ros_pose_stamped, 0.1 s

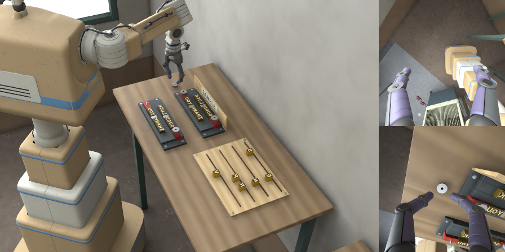R 460 -326 41, -1 1 -100, -50 -86 0, 34, tips 0 -25 146, 0 25 147. L 347 299 276, 0 0 -100, 0 -100 0, 126, tips 0 75 146, 0 -74 147. Base. Camera -1051 -837 1239, 70 21 -68, 28 -96 0
right_pose: {position: {x: 0.4604, y: -0.3255, z: 0.0407}, orientation: {x: -0.965, y: 0.261, z: 0.007, w: 0.003}}
right_gripper: {position: 0.0340}
right_thumb: {thumb_x: 0.0000, thumb_y: -0.0255, thumb_z: 0.1464}
right_index: {index_x: 0.0000, index_y: 0.0251, index_z: 0.1469}
left_pose: {position: {x: 0.3469, y: 0.2989, z: 0.2759}, orientation: {x: 1.000, y: 0.000, z: 0.000, w: 0.000}}
left_gripper: {position: 0.1261}
left_thumb: {thumb_x: 0.0000, thumb_y: 0.0746, thumb_z: 0.1460}
left_index: {index_x: 0.0000, index_y: -0.0740, index_z: 0.1466}
base: {forward: 0.0000, left: 0.0000, turn_left: 0.000}

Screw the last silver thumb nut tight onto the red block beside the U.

right_pose: {position: {x: 0.4681, y: -0.3279, z: 0.0291}, orientation: {x: -0.975, y: 0.222, z: 0.002, w: 0.001}}
right_thumb: {thumb_x: 0.0000, thumb_y: -0.0254, thumb_z: 0.1465}
right_index: {index_x: 0.0000, index_y: 0.0250, index_z: 0.1470}
left_pose: {position: {x: 0.3467, y: 0.2991, z: 0.2755}, orientation: {x: 1.000, y: 0.000, z: -0.001, w: 0.000}}
base: {forward: 0.0001, left: 0.0001, turn_left: 0.000}
